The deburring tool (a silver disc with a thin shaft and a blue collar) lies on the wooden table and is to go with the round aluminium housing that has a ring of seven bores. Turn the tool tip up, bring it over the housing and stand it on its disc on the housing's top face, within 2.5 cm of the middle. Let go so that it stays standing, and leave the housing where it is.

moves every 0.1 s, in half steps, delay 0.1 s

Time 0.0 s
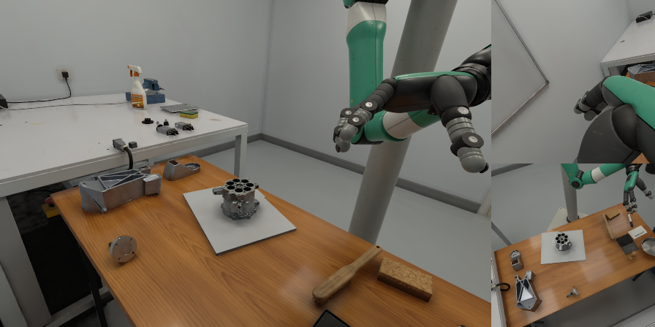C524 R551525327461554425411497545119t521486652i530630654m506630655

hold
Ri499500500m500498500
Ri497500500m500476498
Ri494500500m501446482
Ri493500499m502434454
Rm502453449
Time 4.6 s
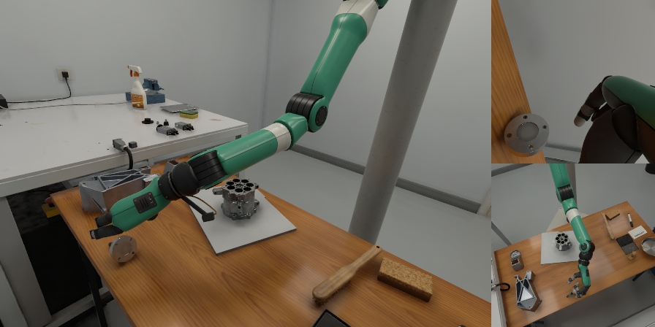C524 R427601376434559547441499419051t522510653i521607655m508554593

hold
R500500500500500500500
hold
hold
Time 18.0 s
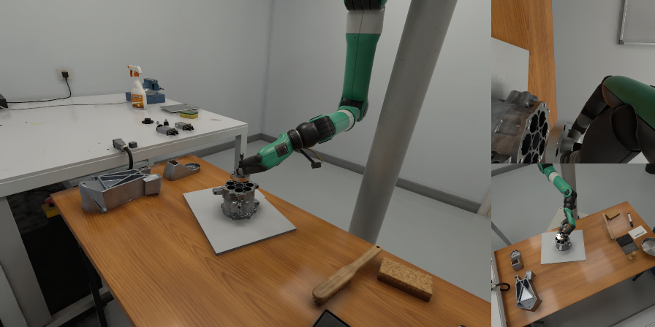C524 R501585430425554539449491415007t522538653i524575654m509556579

hold
R498512499505500498500
R496524498509500495500
R497526497
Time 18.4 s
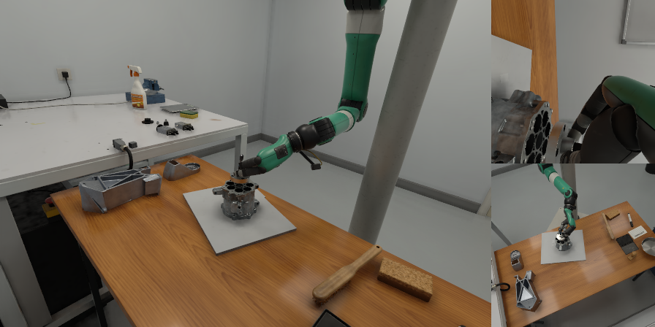C524 R501587430426553541448494415007t522538653i524575654m509556579

R499522497503500497500
R500516500
R500512500501500498500
R500506500501500498500
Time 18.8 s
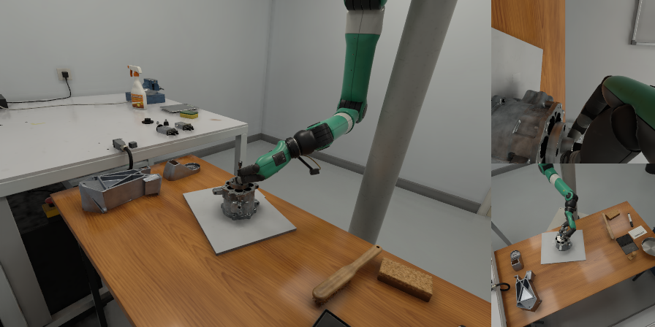C524 R501592429427554542448497414007t522538653i524575654m509556579

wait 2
Rt502512497i502489497
R502500501t500499500i500499500
Ri500501500
R500498500t500498500i500501500
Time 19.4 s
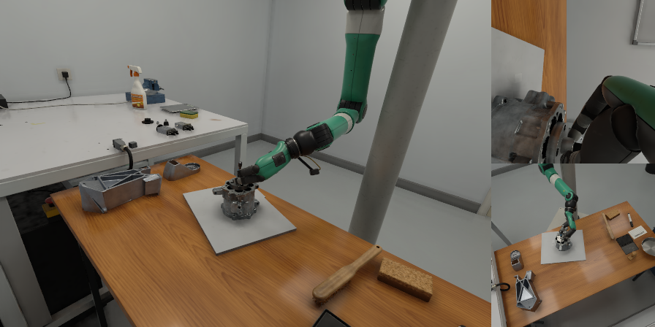C524 R501592429427554543448498414009t522537653i524576655m509556579

R501496498t500498500i500502500
R503494497t500498500
R512490492t500492500i499509500m500498504
R521482488t500488500i498514500m500499504
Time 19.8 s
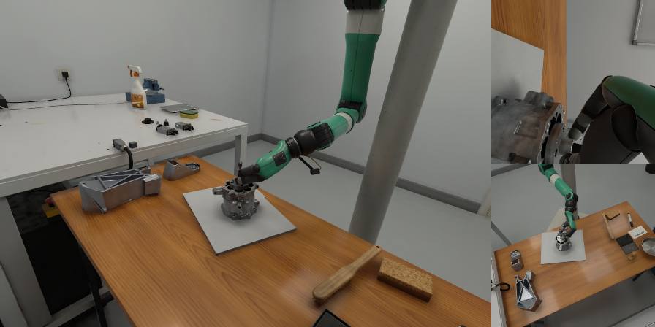C524 R501591429427554543448498414012t522535653i524578655m509556579

R532466482t500484500i498517500m500499509
R541450477t500483500i499518500m500499509
R543432473t500482500i500518500m500500508
R539420476t500483500i500517500m500500505
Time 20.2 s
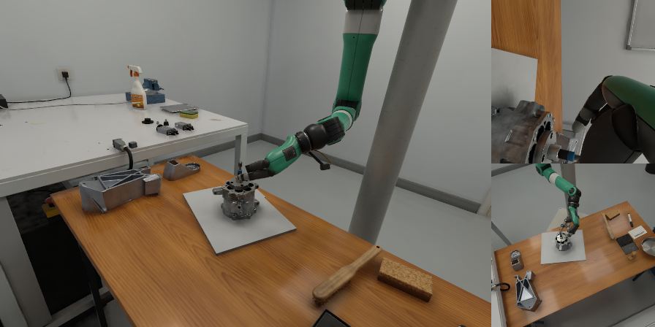C524 R508584425427554542449498414037t522518654i521597655m509554588

R530418483
R518426489
R508456493
R501486498
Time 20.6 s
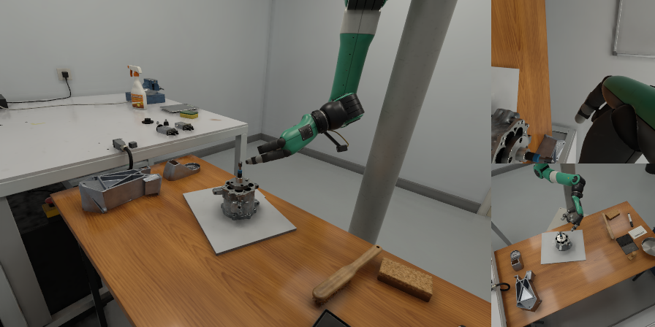C524 R515567421427554542449498414062t522502654i521614655m509554592

hold
R500500500
hold
hold
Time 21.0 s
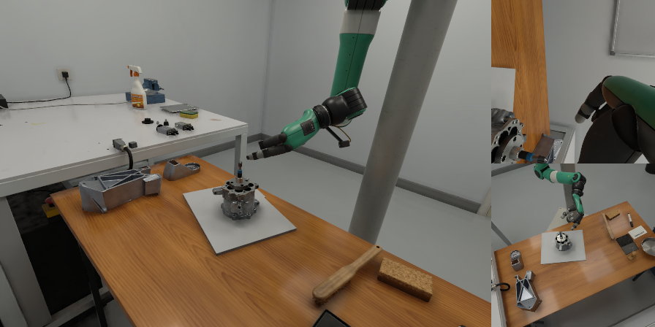C524 R515565421427554542448498414063t522501653i521614655m509554592

hold
hold
hold
hold
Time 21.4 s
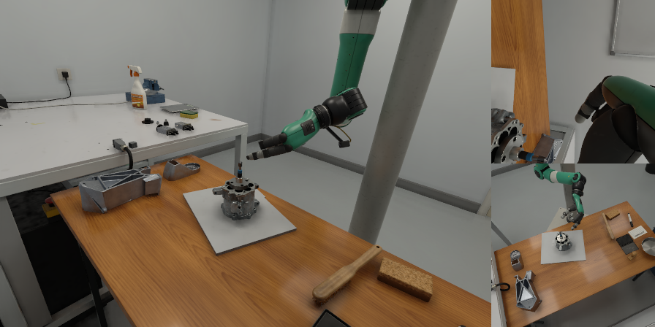C524 R515565421427554543448498414063t522501653i521614655m509554592

done
